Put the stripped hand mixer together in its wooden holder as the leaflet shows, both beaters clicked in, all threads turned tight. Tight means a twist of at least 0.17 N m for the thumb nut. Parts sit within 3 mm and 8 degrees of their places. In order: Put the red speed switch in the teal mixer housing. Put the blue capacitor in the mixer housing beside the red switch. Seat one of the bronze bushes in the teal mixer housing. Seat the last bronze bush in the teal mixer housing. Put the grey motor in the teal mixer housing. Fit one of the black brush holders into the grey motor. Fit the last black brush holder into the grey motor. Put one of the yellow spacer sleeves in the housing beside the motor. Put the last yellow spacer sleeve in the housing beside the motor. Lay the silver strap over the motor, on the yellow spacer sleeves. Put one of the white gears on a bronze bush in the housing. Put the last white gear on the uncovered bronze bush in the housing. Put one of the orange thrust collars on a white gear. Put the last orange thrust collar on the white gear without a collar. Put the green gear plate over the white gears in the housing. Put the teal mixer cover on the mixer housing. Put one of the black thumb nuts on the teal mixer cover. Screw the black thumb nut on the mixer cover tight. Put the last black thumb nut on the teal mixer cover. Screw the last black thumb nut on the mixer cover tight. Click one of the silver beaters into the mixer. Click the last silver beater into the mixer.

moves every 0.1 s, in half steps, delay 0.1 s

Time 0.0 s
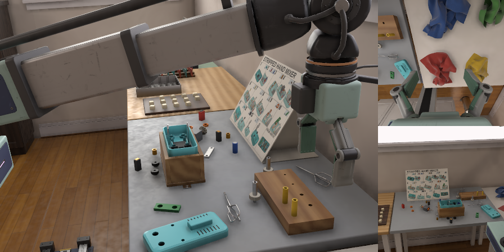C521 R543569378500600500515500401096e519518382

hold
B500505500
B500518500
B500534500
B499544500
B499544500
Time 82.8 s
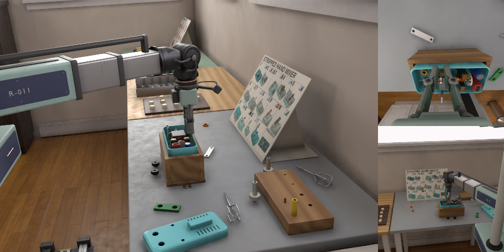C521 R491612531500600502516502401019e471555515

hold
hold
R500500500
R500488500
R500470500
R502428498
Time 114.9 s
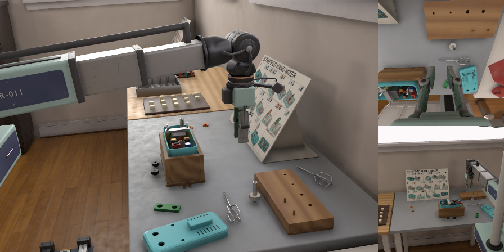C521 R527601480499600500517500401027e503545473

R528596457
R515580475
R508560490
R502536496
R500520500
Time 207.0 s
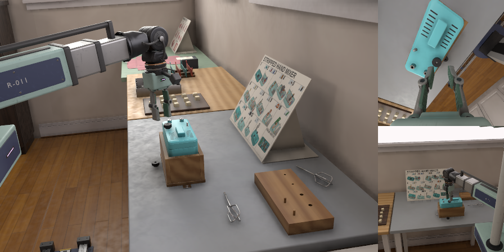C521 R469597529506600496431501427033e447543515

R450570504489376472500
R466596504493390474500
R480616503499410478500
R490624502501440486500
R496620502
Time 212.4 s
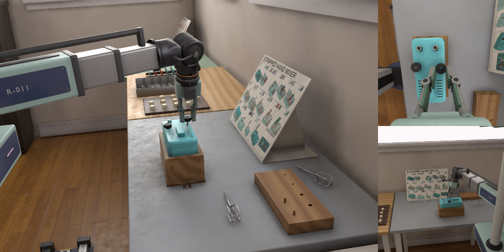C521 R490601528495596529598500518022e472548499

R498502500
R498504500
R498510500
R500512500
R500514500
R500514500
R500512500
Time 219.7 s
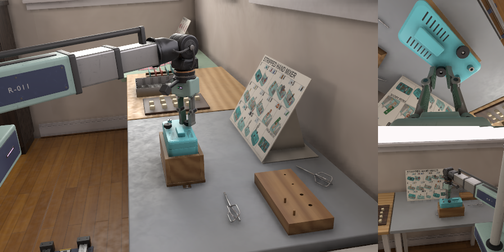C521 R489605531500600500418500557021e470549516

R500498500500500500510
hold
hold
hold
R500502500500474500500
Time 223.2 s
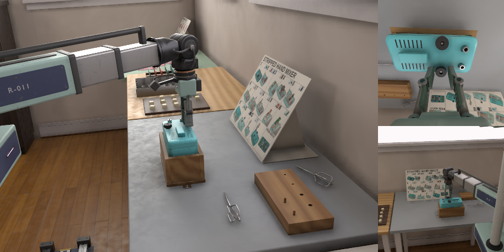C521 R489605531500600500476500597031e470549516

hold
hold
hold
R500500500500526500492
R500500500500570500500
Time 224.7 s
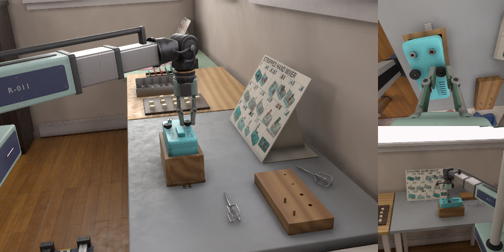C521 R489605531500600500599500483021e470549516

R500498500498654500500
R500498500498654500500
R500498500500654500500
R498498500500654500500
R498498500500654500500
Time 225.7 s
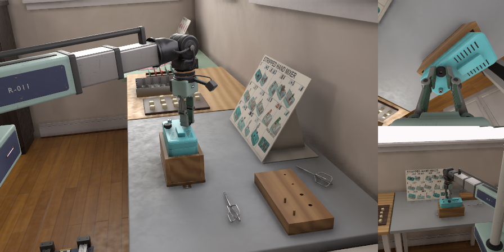C521 R489605531500600500433500426021e470549516

R500498500500654500500
R500498500500654500500
R500498500500654500500
R500498500500654500500
R500498500500630500500
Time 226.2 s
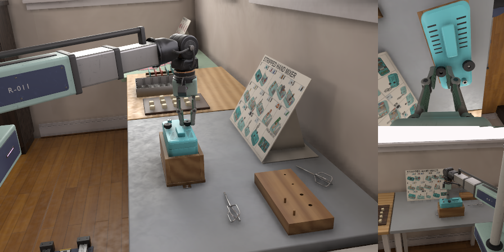C521 R489605531500600500403500523021e469549516

R500498500500584500500
hold
hold
hold
hold
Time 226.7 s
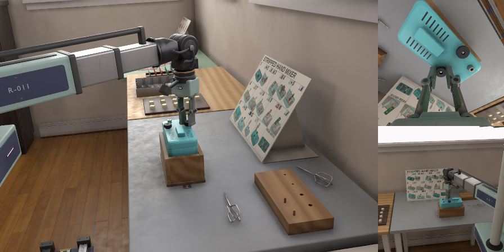C521 R489605531500600500418500557021e469549516

R500498500500500500510
hold
hold
hold
R500500500500492500500
R500500500500452500500
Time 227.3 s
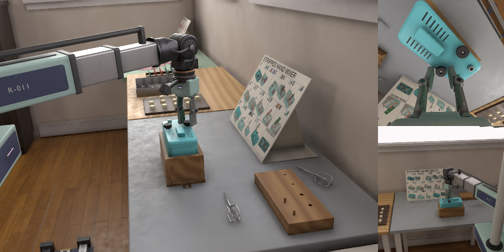C521 R489605531500600500418500557031e469549516

R500502500500406500500
R500502500500370500500
R500502500500354500500
R500500500500348500500
R500500500500346500500
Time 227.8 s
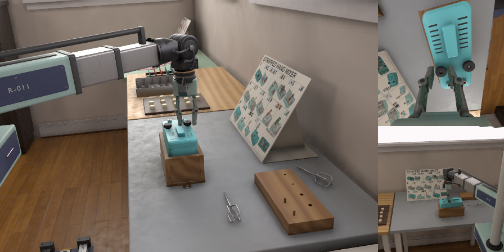C521 R489605531500600500401500490031e469549516

R500500500500346500500
R500500500500346500500
R500500500500346500500
R500500500500346500500
R500500500500346500500
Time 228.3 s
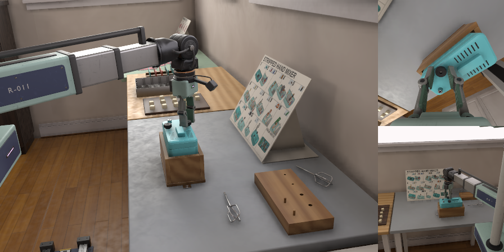C521 R489605531500600500472500404031e469549516

R500500500500346500500
R500500500500346500500
R500500500500346500500
R500500500500346500500
R500500500500346500500
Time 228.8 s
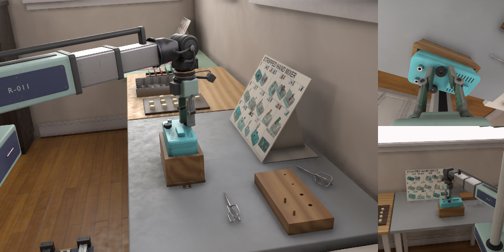C521 R489605531500600500571501429031e470549516

R500500500500346500500
R500500500500346500500
R500500500500346500500
R500500500500346500500
R500500500500346500500
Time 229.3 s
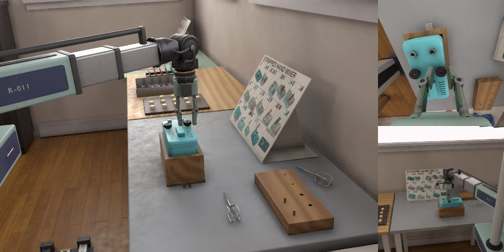C521 R489605531499600500596501528031e470549516

R500500500500346500500
R500500500500346500500
R500500500502346500500
R500500500502346500500
R500500500502354500500
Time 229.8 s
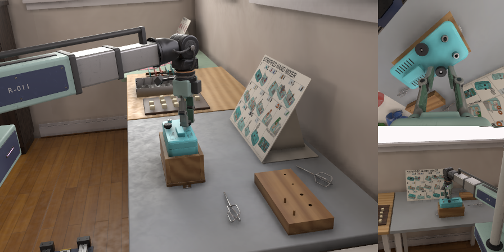C521 R489605531499600500521500598031e470549516

R500500500500394500500
R500500500500440500483
hold
hold
hold
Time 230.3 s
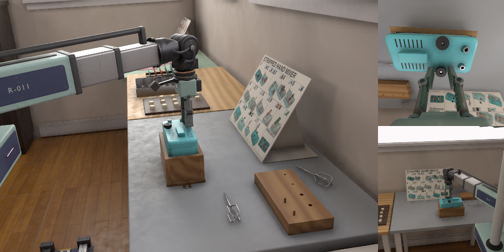C521 R489605531499600500475500597022e470549516

hold
hold
R500500500500508500492
R500500500500548500500
R500500500500594500500
R500500500500632500500
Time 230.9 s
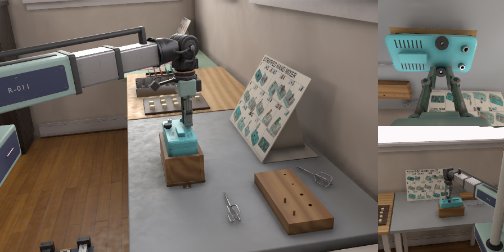C521 R489605531499600500487500599021e470549516

R500500500500648500500
R500500500500652500500
R500500500500654500500
R500500500498654500500
R500500500498654500500
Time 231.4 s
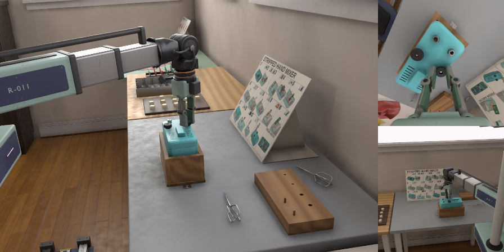C521 R489605531500600500577500563021e470549516

R500500500498654500500
R500500500500654500500
R500500500500654500500
R500500500500654500500
R500498500500654500500
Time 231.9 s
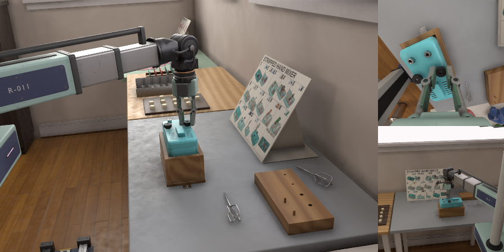C521 R489605531500600500596500473021e469549516

R500498500500654500500
R500498500500654500500
R500498500500654500500
R500498500500654500500
R500498500500654500500
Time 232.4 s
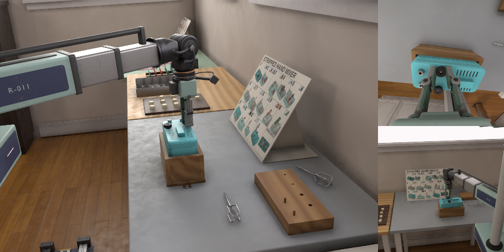C521 R489605531500600500512500401021e469549516

R500498500500654500500
R500498500500654500500
R500498500500654500500
R500498500500654500500
R500498500500654500500
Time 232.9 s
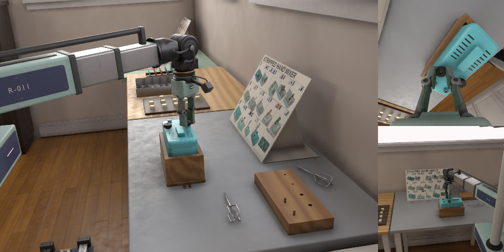C521 R489605531500600500425500434021e470549516

R500498500500654500500
R500498500500654500500
R500498500500646500500
R500498500500606500500
R500498500500560500500
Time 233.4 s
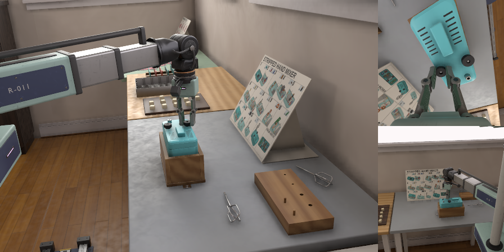C521 R489605531500600500409500542021e470549516

hold
hold
hold
hold
R500498500500500500510
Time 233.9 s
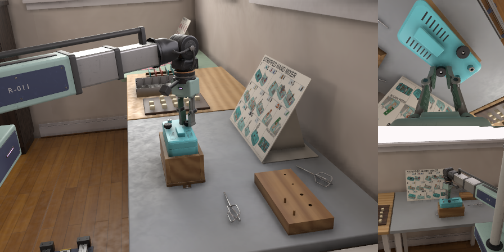C521 R489605531500600500418500557021e470549516

hold
hold
hold
R500500500500474500500
R500502500500430500500
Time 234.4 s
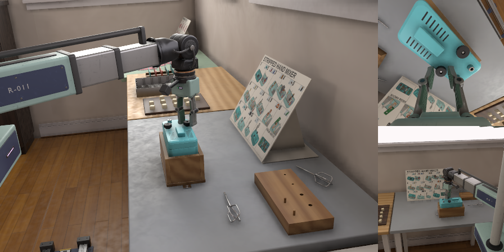C521 R489605531500600500417500557032e470549516

R500502500500386500500
R500502500500360500500
R500500500500350500500
R500500500500346500500
R500500500500346500500
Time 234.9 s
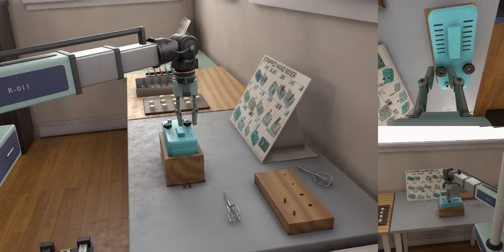C521 R489605531500600500405500469031e470549516

R500500500500346500500
R500500500500346500500
R500500500500346500500
R500500500500346500500
R500500500500346500500
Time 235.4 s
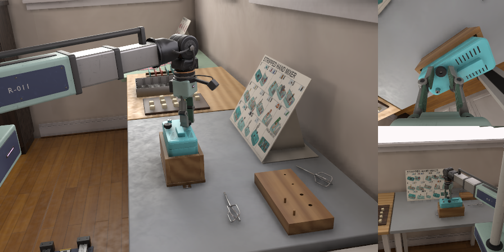C521 R489605531500600500482500402031e469549516

R500500500500346500500
R500500500500346500500
R500500500500346500500
R500500500500346500500
R500500500500346500500
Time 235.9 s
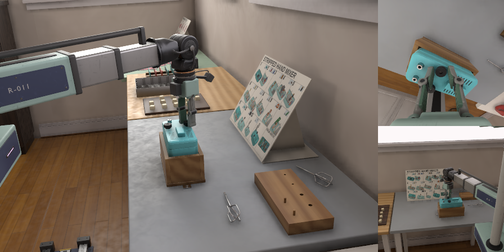C521 R489605531500600500578500437031e470549516

R500500500500346500500
R500500500500346500500
R500500500500346500500
R500500500500348500500
R500500500500348500500
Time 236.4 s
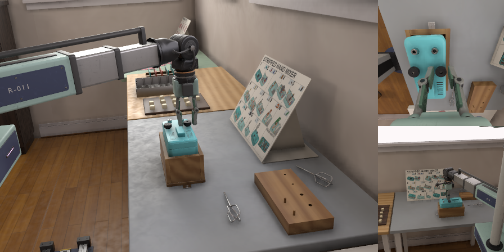C521 R489605531500600500596500528031e470549516

R500500500500346500500
R500500500500346500500
R500500500500346500500
R500500500500346500500
R500500500500372500500
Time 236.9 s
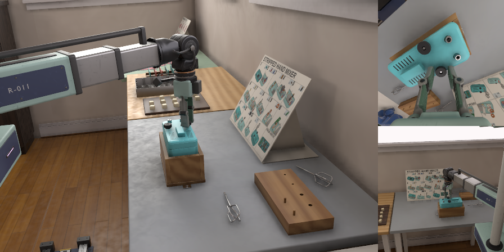C521 R489605531500600500511500599031e470549516

R500500500500418500500
R500500500500460500483
hold
hold
hold
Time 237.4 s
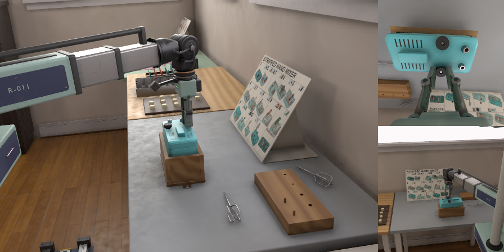C521 R489605531500600500475500597022e470549516

R500500500500526500500
R500500500500572500492
R500500500500616500500
R500500500500642500500
R500500500500650500500
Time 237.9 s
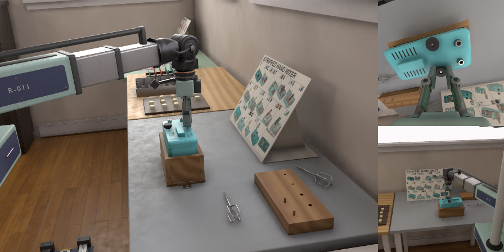C521 R489605531499600500514500599021e470549516

R500500500500652500500
R500500500500654500500
R500500500500654500500
R500500500500654500500
R500500500500654500500
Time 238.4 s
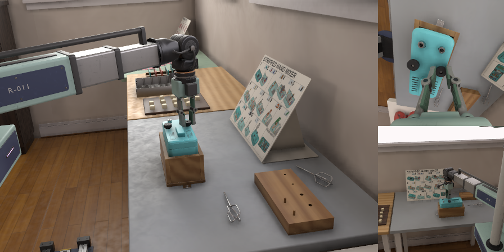C521 R489605531499600500597500526021e470549516

R500500500498654500500
R500500500498654500500
R500500500498654500500
R500500500500654500500
R500500500500654500500
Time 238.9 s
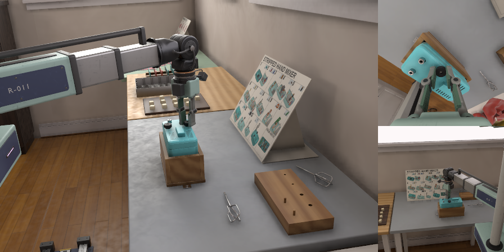C521 R489605531500600500569500428021e470549516

R500500500500654500500
R500498500500654500500
R500498500500654500500
R500498500500654500500
R500498500500654500500
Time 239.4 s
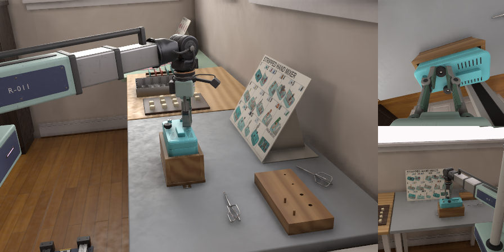C521 R489605531500600500480500402021e469549516

R500498500500654500500
R500498500500654500500
R500498500500654500500
R500498500500654500500
R500498500500654500500
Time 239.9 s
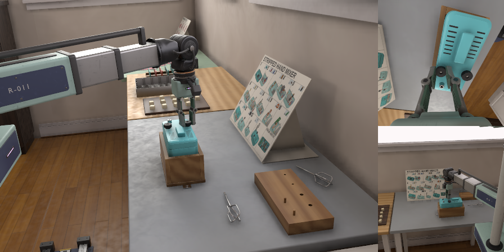C521 R489605531500600500402500481021e469549516

R500498500500654500500
R500498500500628500500
R500498500500584500500
hold
hold
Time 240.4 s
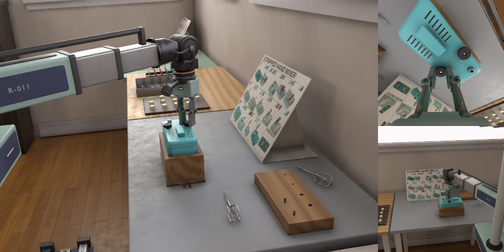C521 R489605531500600500416500554021e469549516

hold
hold
R500498500500500500510
hold
hold
hold
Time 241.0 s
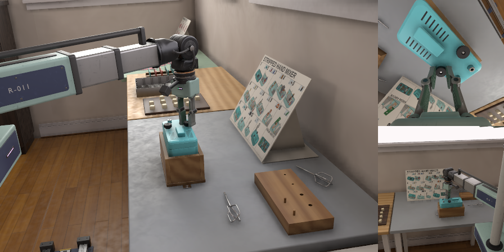C521 R489605531500600500418500557027e469549516

R500500500500492500500
R500502500500454500500
R500502500500410500500
R500502500500374500500
R500500500500358500500
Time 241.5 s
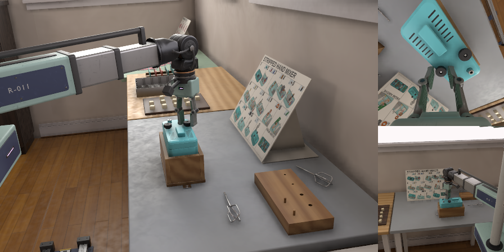C521 R489605531500600500405500532031e469549516

R500500500500354500500
R500500500500352500500
R500500500500352500500
R500500500500352500500
R500500500500352500500
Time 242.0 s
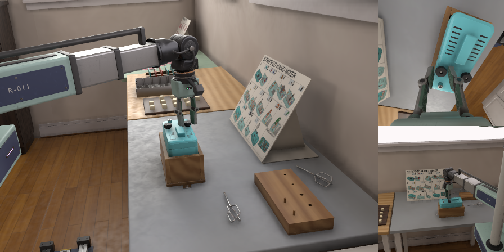C521 R489605531500600500423500436031e469549516

R500500500500352500500
R500500500500352500500
R500500500500350500500
R500500500500350500500
R500500500500352500500
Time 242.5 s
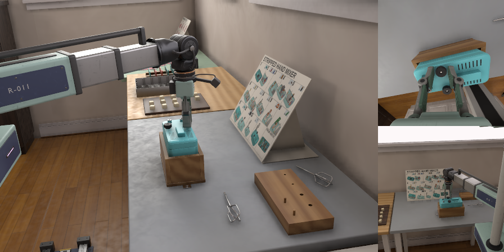C521 R489605531500600500516501401031e470549516

R500500500500352500500
R500500500500352500500
R500500500500352500500
R500500500500352500500
R500500500500352500500
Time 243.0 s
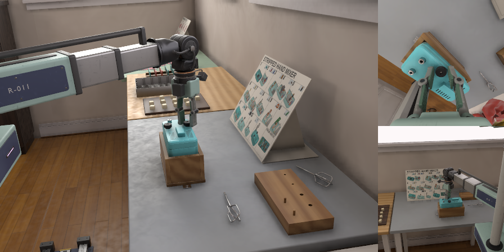C521 R489605531499600500589501454031e470549516

R500500500500358498500
R500500500500396498500
R500500500500442500483
R500500500500478500500
hold
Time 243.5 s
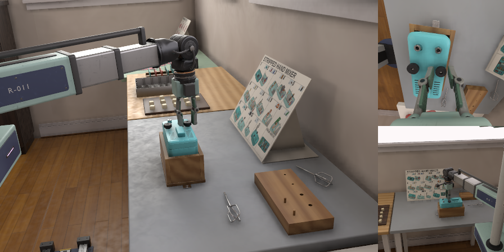C521 R489605531500600500593500537031e470549516

hold
hold
hold
R500500500500508500500
R500500500500548500500
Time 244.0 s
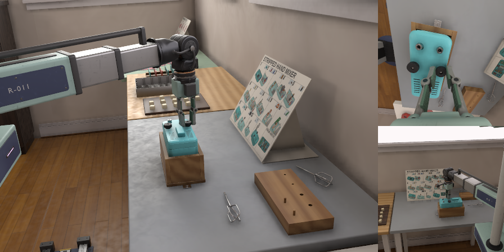C521 R489605531500600500593500537022e470549516

R500500500500592500500
R500500500500628500500
R500500500500644500500
R500500500500650500500
R500500500500652500500
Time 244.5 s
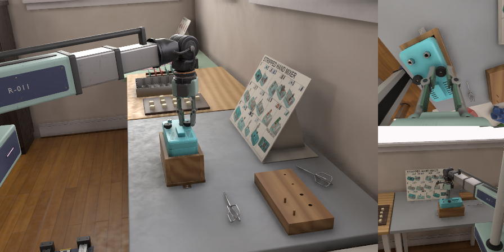C521 R489605531500600500592500460022e470549516

R500500500500652500500
R500500500500652500500
R500500500500652500500
R500500500500652500500
R500500500500652500500
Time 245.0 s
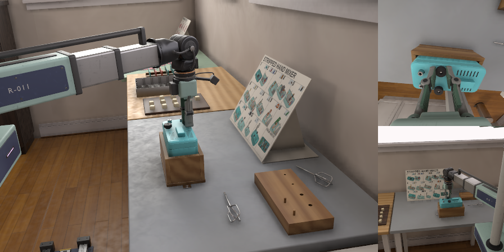C521 R489605531500600500520500402022e470549516

R500500500500648500500
R500500500500626500500
R500500500500602500500
R500500500500584500500
R500500500500576500500
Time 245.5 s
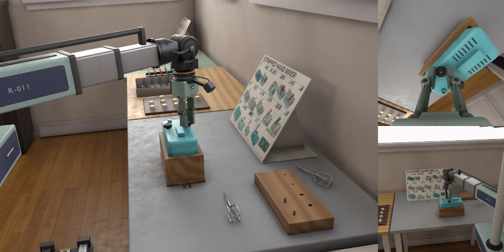C521 R489605531500600500432500427022e469549516

R500500500500572500500
R500500500500572500500
R500500500500572500500
R500500500500570500500
R500500500500556500500
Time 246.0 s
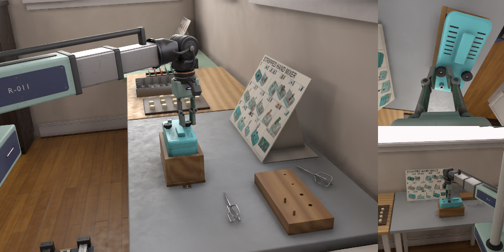C521 R489605531500600500405500469022e469549516

R500500500500542500500
R500500500500532500500
R500500500500496500500
hold
hold
